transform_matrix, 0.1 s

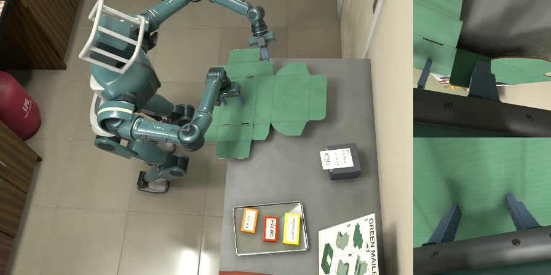R 469 -13 837, 25 -1 -97, -97 1 -25, 70. L 609 153 900, 24 -69 -68, 97 14 20, 0. Base. Camera 655 -1036 2591, -15 43 -89, 99 9 -12
right matrix: -0.013 -0.968 0.252 0.469 -1.000 0.011 -0.013 -0.013 0.010 -0.252 -0.968 0.837; gripper: 0.070
left matrix: 0.042 0.969 0.244 0.609 0.706 0.144 -0.694 0.153 -0.707 0.201 -0.678 0.900; gripper: 0.000
base: 0.000 0.000 0.000

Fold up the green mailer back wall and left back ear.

right matrix: -0.010 -0.966 0.259 0.472 -1.000 0.007 -0.015 -0.013 0.012 -0.259 -0.966 0.830
left matrix: 0.041 0.969 0.243 0.622 0.705 0.144 -0.694 0.144 -0.708 0.200 -0.678 0.857
